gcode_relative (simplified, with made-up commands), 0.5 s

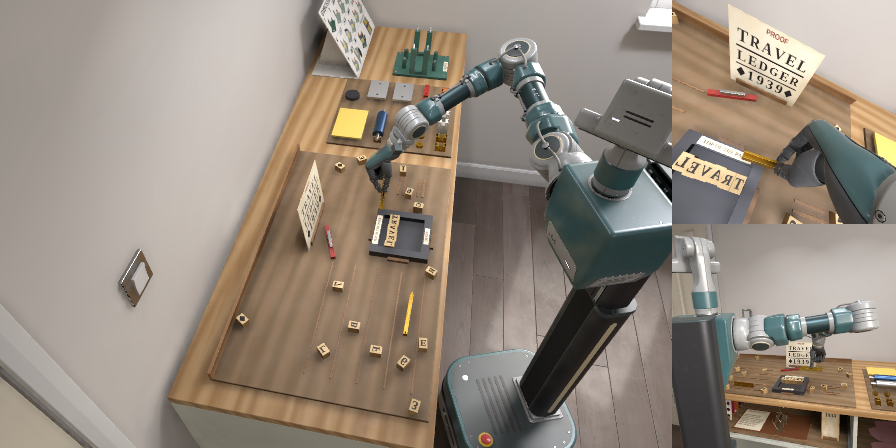R 401 -414 961, -12 29 -95, 88 -41 -24, 0, tips 15 41 125, 16 55 126, 6 44 69, -10 41 60, -22 40 55. Base. Camera 669 630 2030, -8 -65 -75, -99 15 -2

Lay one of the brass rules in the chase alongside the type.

G91 G1 X-38.1 Y104.0 Z-17.5 A-4.6 B-9.4 C-1.7 S0.4
